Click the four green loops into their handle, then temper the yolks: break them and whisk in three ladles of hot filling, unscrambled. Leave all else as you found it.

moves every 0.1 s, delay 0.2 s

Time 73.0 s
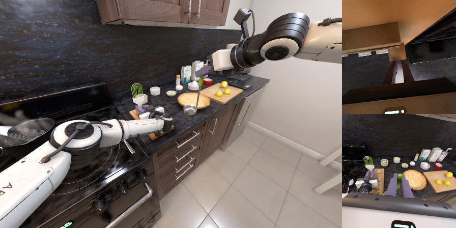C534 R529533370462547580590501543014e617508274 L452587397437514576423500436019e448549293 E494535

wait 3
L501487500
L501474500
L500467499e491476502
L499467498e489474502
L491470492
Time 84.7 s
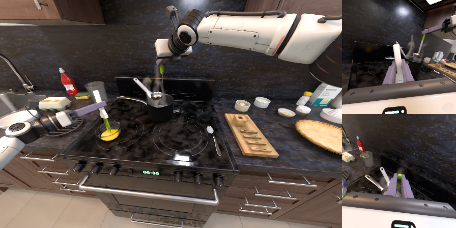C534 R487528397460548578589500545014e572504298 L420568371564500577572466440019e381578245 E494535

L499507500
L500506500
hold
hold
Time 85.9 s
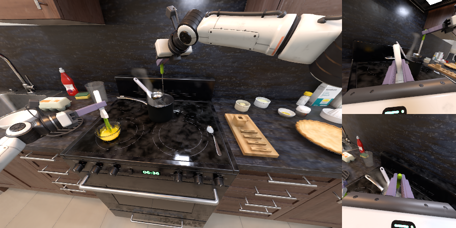C534 R487528398460548579589500545014e572504298 L420566371564500577571463440019e380577245 E494535

L505510504494500492500
L503513502496500495500
L501513501
L500510500
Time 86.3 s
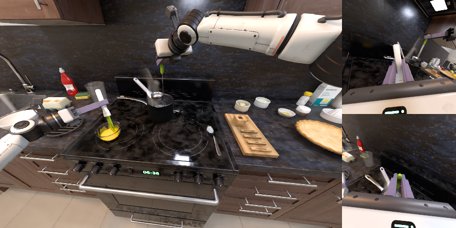C534 R487528397460548579589500545014e572504298 L422568373564500577566449445019e381577247 E494535

R500502500 L500509500
R500504500 L500509500
R500506500e502499499 L500507500
R501506500e502499499 L500505500
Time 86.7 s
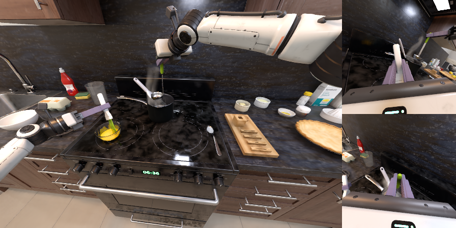C534 R487528397460548578589500545014e572504298 L422573373564500577565448445019e383580247 E494535

R500505500e502501500 L501505500
R500506501500499500500e501502501
R500506501
R500505500 L501503500
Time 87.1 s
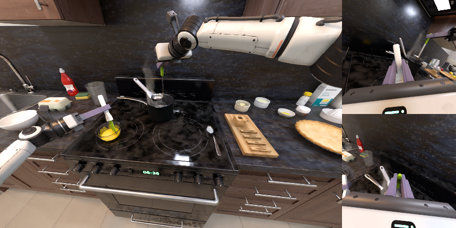C534 R487531398460547579589500545014e573505298 L422574373564499577565447445019e383580247 E494535

R500505500 L501497499
R500506501 L500490498
R500506500 L494484493503500504500
R500505499 L489485489505500506500
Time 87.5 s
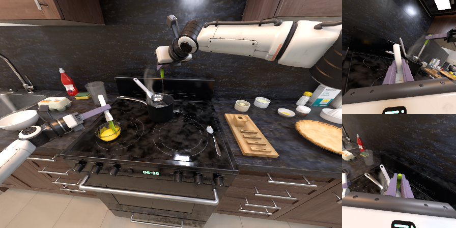C534 R487533398460547578589500546014e573505298 L422573373564500577565448445019e382579246 E494535

L492491491504500504500
hold
hold
hold
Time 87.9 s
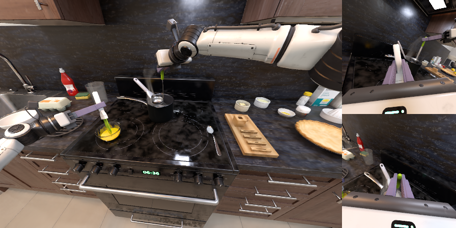C534 R487535398459547578589500546014e574506298 L419568370564500577568455443019e380577243 E494535

hold
hold
hold
R500500500
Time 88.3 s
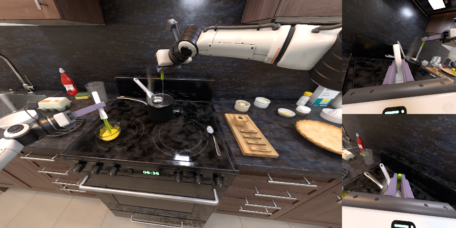C534 R487535398460547578589500546014e574506298 L419568370564500577568454443019e380578243 E494535

R496502498503500498500
R488506493506501494500
R482511488508501490500
R481516485510501488500
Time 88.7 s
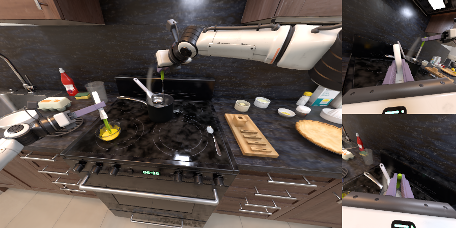C534 R486536397461546580589496546014e572505298 L419568370564500577568454443019e380578243 E494535

R482520484510500488500
R483523485509500488500e479500501
R487525488506500491500e481503502
R493524494503500496500e490508504
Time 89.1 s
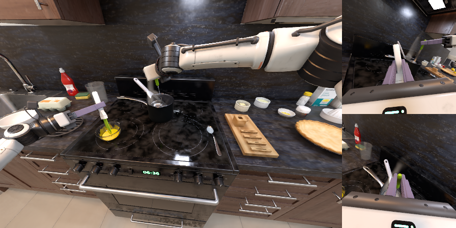C534 R478544390469540586587474543014e563504298 L419568370564500577568454443019e380578243 E494535

R499523499e497510505
R501520500
R500517499
R500514500
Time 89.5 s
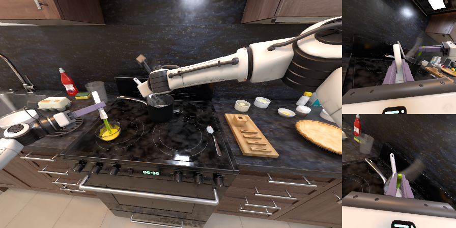C534 R475553388472537588585467541014e560507300 L419568370564500577568454443019e380577243 E494535

R500510500
R500507500
R500504500
hold
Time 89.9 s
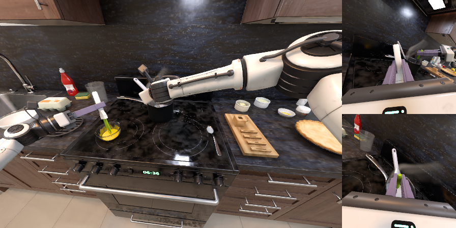C534 R475559388472538588585467541014e560511301 L419568370564500577568454443019e380578243 E494535

hold
hold
R501501500500500499500
R502501500499500499500
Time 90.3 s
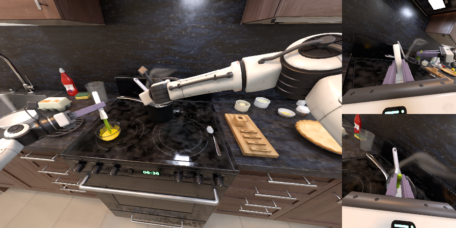C534 R475560388472538588585467541014e560511302 L419568370564500577568454443019e380578243 E494535

R505501503497500502500
R508501506495500505500
R510501507494500506500
R510502507494500507500
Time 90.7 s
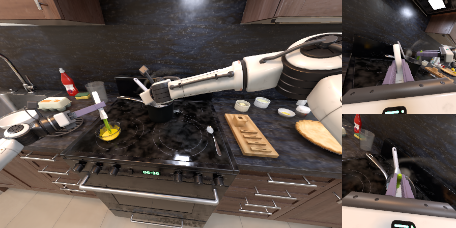C534 R477560389471539587586470542014e563511302 L419568370564500577568454443019e380578243 E494535

R509502507494500507500
R509503507494500507500e510500499
R509503508494500507500
R509503508495500507500
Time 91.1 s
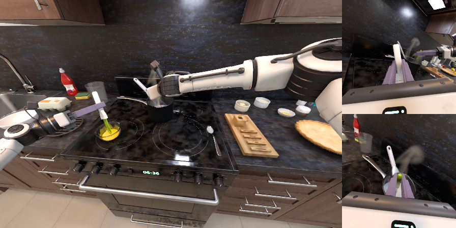C534 R481561392466544583588483545014e568512302 L419568370564500577568454443019e380578243 E494535

R509504507495500507500
R509503507495500506500
R506500504497500503500
R502496502
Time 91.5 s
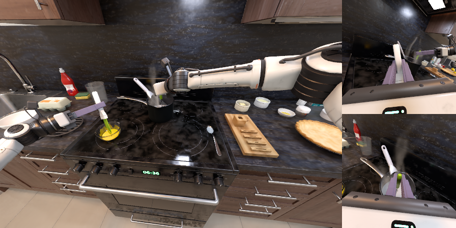C534 R485562396461547579589497546014e573514302 L419568370564500577568454443019e380578243 E494535

R500491501
R500487500
R500485499
R500484500
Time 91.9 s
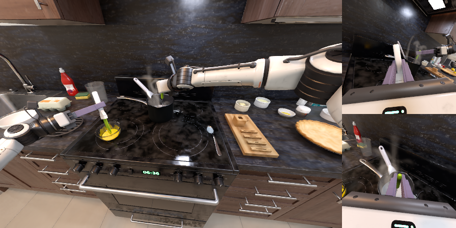C534 R486561396460548578589499546014e573513301 L419568370564500577568454443019e380577243 E494535

R500480500
R500476500500500501500e498487495
R500470502
R501466503
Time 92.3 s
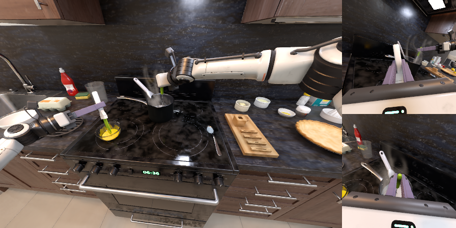C534 R486552396460548578589499546014e573508299 L419568370564500577568454443019e380578243 E494535

R502464503
R502463503
R500466502e495489496
R500474501e495491496
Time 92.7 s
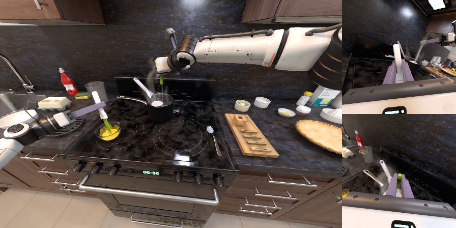C534 R487537398460548578589500546014e572504298 L419568370564500577568454443019e380577243 E494535

R500485500
hold
R500499501
hold
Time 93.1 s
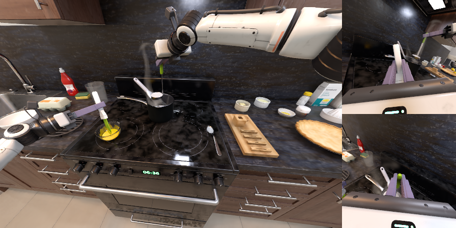C534 R487528398460548578589500546014e571501296 L419568370564500577568454443019e380577243 E494535

hold
R494499495500499500500 L495508494499500500500
R486499490501497501500 L492515490498501498500
R476498484501495501500 L499513498495501493500
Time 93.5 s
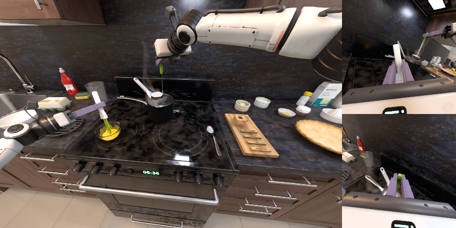C534 R486528398460548578589500546014e570501296 L419568369564500577568454443019e379578242 E494535

R469498479500493500500 L510509510492500491500e504500509
R461501475499491500500 L516501517498500499500e506498516
R456504471500489500500 L513494517507500509500e508499517
R455507469500489500500 L501492504511500513500e502499504
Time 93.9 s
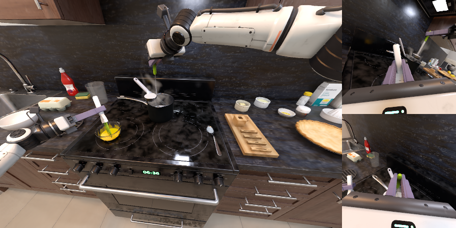C534 R477527391454547576585500552014e568501296 L420573369565500576563445446019e381579243 E494535

R456509469500489500500 L487493488510499511500e493498488
R456511469500489500500 L482499480502499502500
R457512470500489500500e482504502 L486504482493500491500
R463512474500490500500e484504501 L500508496489501487500
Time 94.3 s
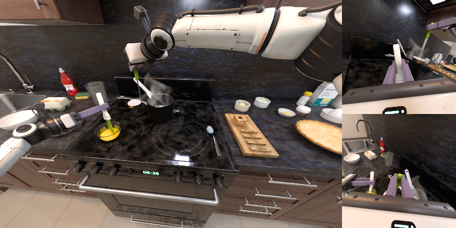C534 R457530378443547567576500565014e562501297 L420571371564501577571462441019e381578245 E494535

R470510478500492501500e487505502 L511507510491501489500
R479507484500494501500e490505502 L512500514500500500500
R487504490500496500500e494503501 L505492510509499511500
R494501495 L501493504508499510500
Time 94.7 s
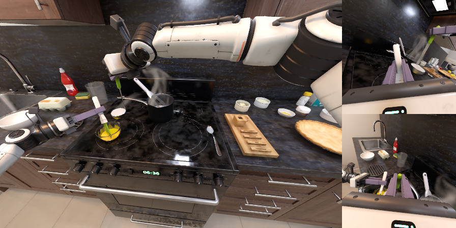C534 R440536366433547557565500576014e554504298 L420574370565500576564445446019e381579244 E494535

hold
hold
hold
R500499500
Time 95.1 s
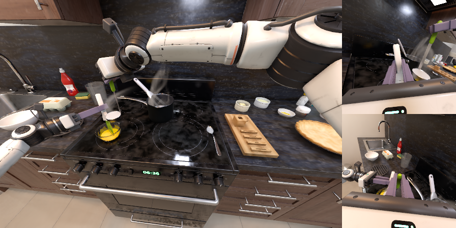C534 R437537364431547556563500578014e553504298 L420572372564501577570458442019e381579245 E494535

hold
R495497495503497497500 L497500495499501498500
R486493487510493492500 L490501486496501495500
R480490481514491489500 L495502492495500495500
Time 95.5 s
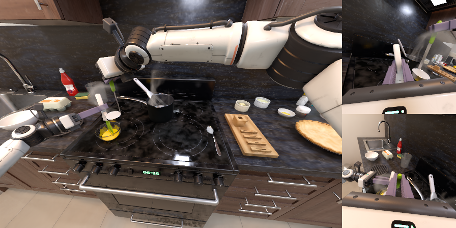C534 R437537364432547556563499578014e552504298 L420572371564500577569457442019e381579244 E494535

R480492478515491489500 L512501513498500497500
R486496483512493492500 L514499516502500502500
R492498489508495495500 L494495494508499509500
R494498490506496496500 L485497483504499505500
